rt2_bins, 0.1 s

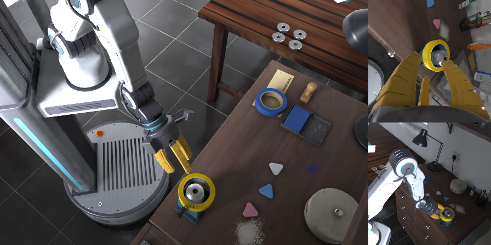R 317 -367 136, 37 -52 -77, 33 -70 63, 52. Camera 274 -687 892, 8 52 -85, 99 -16 -1

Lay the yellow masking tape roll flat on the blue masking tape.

0 128 127 126 128 128 127 127
